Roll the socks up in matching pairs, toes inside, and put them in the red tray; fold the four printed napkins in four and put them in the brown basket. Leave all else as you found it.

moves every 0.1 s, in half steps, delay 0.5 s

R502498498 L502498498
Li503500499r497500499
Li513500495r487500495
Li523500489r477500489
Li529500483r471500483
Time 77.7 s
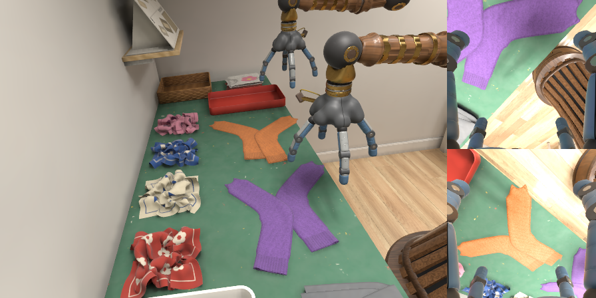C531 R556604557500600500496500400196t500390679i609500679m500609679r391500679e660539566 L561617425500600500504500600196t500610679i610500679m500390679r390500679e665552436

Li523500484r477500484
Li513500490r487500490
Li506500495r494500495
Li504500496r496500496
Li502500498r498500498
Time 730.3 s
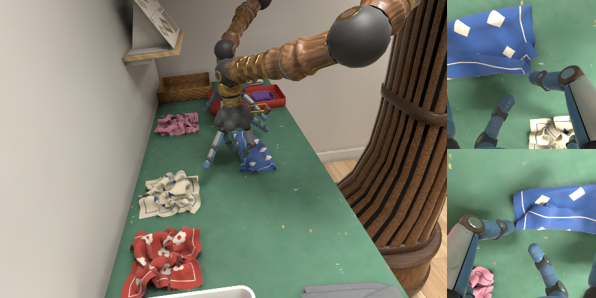C531 R496640540502600500442501419041t500470679i646500657m500531679r354500657e539535629 L497640475502600501570499429040t500530679i646500657m500470679r355500659e560536399

hold
hold
hold
L502498498
hold
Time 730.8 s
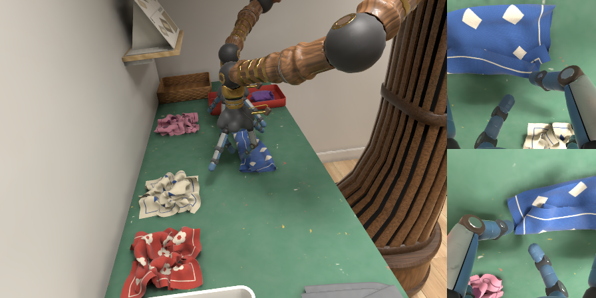C531 R497642540500600501435501424041t500470679i646500657m500531679r354500657e540537628 L498642477500600500576500435040t500530679i646500657m500470679r355500659e559537401

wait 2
R514502503500508500500t500501500m500497499 L522502501498496500500r499500499
R524504505502516498500t500506498i497500503m500490496r503500503 L542504499498492498500t500495498i498500502m500508497r500500499
R528504504502518498500t500502500i500500501m500497500r500500501 L550504499498490496500t500498500i499500500m500502500r499500499
R526504502502516498500t500504498i499500501m500494497r501500501e504508498 L550504497498490496500t500497499i499500501m500505498
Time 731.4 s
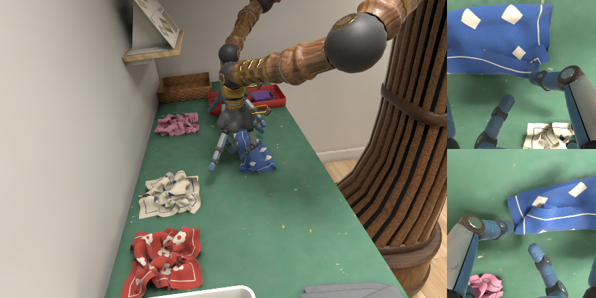C531 R497642540500600501435501424041t500470679i646500657m500531679r354500657e540537628 L497642477500600500576500435040t500530679i646500657m500470679r355500659e560537400

R526506504502516496500t500510495i494500505m500486493r505500504e502506498 L550504497498490496500t500491496i497500503m500514494r500500499
R526506504502518496500t500500501i501500499m500502501r499500499 L548504497498490498500t500499499i503500497m500502499r497500497
R526506504502518498500 L548506497498490498500t500494497i499500500m500508496r499500499e513506489
R526504504504516498500r492500493 L548506499498490496500t500505503i503500497m500492504
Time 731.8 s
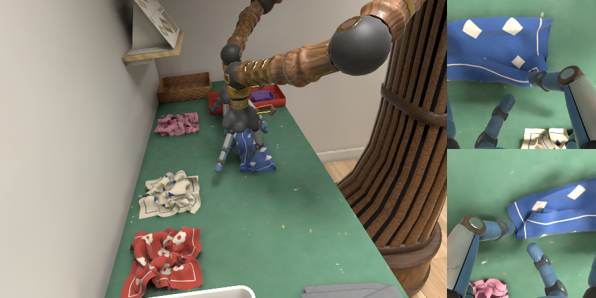C531 R501643540501600501429502430031t500474678i645500658m500524677r355500658e542539629 L504643477501600499579498439033t500527678i645500658m500474677r358500661e562539398

R526504504504516496500r495500496 L548504497498490496500m500493504
R526504504502518496500t500499500r498500498 L550504497498490496500t500505503r495500496
R526504504502518498500 L550504497498490496500
R524506505502516498500 L546508499498492496500r495500496
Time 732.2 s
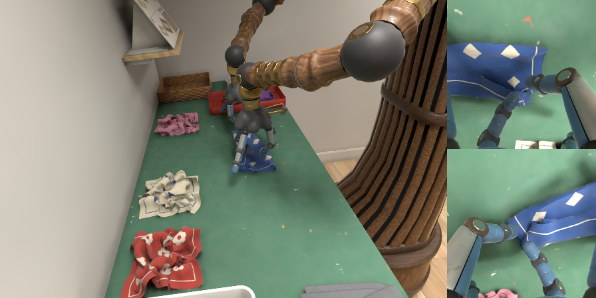C531 R506644541504600502420504440028t500476678i644500659m500523677r358500661e543541631 L515644476503600498584496445023t500523676i644500660m500480675r360500663e567541395

R516514503 L528516500r496500496
R506524502 L508524500500498498500
R500528500500500500500 L502528500e497508510
R500528502 L502526500
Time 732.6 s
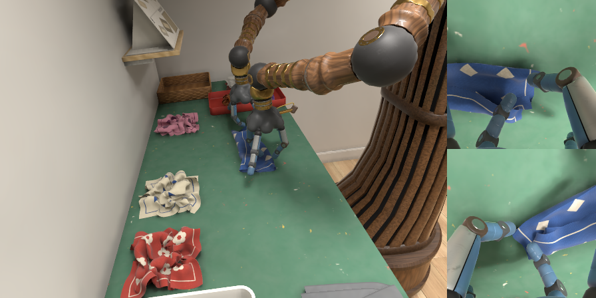C531 R512645542506600504413507452034t500473679i646500658m500526679r354500658e546544632 L526646475506600496588493452033t500526679i646500658m500474679r358500661e571543392

R502520502 L502518500
R504512500 L502512502
R502508500 L502508500
R502508500 L502508500
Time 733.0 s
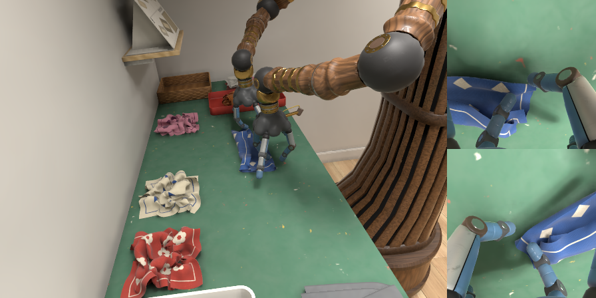C531 R513650542507600504411508455034t500473679i646500658m500527679r354500658e547547631 L529651475507600496588492454033t500527679i646500658m500474679r355500658e573546392

hold
hold
Rm501501501 Lm500498501
hold
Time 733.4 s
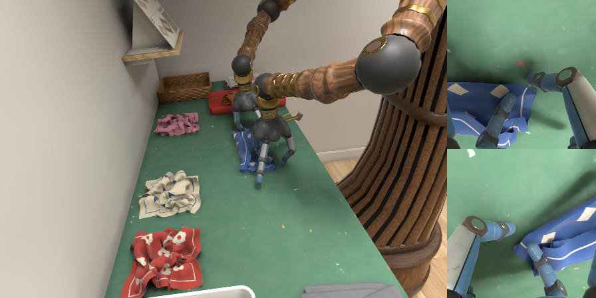C531 R513654542507600504411508455034t500473679i646500658m500527679r354500658e548549630 L529654475508600496588492454033t500527679i646500658m500474679r354500657e573547393

L502502500
R500502502m501502501 L496502498m500497502
R496502500e491494491 L492502498
R494500500 L488502499
R494500500 L486500499m499494503
R494500500m500504502 L486500499
R494500500 L488500499m498492503
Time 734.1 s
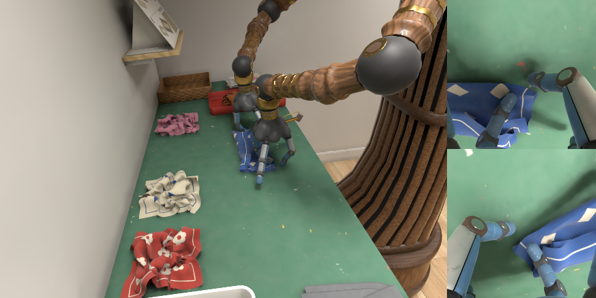C531 R513654542507600503411508455033t500473679i646500658m500526678r354500658e548549630 L529655475507600496588492454032t500527679i646500658m500475678r354500657e573548394

R494500500m499505503 L488500499m498492504
R494500498m499506503 L488500499m498492504
Lm498492504
Rm499507503 L498502500m498491504
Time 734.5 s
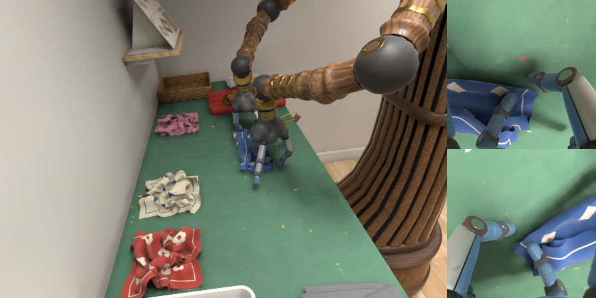C531 R512655542507600504411508455032t500473679i646500658m501524678r354500658e547548629 L526655475507600496588492454031t500527679i646500658m501477677r354500657e572547395

Rm499507503
hold
Rm499508503 L500502498500500502500m498490504
R504502502497500508500 L502504498504500508500
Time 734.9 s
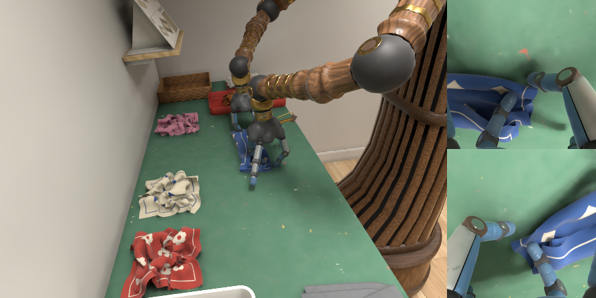C531 R510654542507600504411508455032t500473679i646500658m501525678r354500658e547548628 L523654474507600496588492454032t500527679i646500658m500475678r354500657e571547395

R506502504493500514500m498508503 L504504498507500514500
R506502504495500512500m498508503 L504504500505500510500m498490504
hold
Lm499491503
R500502500
